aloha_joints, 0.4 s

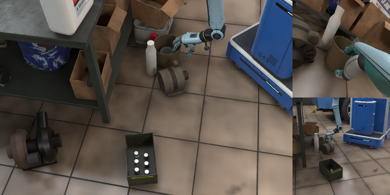R joints 57 74 60 58 -8 -63 4, 570 -398 88, 22 -14 -97, 58 -78 24, 52, tips 18 32 148, 25 102 150, 5 102 149, -15 107 145, -24 48 117. Camera 1464 654 1604, -29 -49 -82, -83 56 -4
[0.990, 1.284, 1.047, 1.011, -0.134, -1.093, 0.078, 0.46, 0.018, 0.032, 0.148, 0.025, 0.102, 0.150, 0.005, 0.102, 0.149, -0.015, 0.107, 0.145, -0.024, 0.048, 0.117]

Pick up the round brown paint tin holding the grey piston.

[0.990, 1.284, 1.047, 1.011, -0.133, -1.093, 0.077, 0.13, 0.021, 0.062, 0.139, 0.026, 0.091, 0.151, 0.004, 0.093, 0.151, -0.016, 0.093, 0.145, -0.025, 0.059, 0.123]
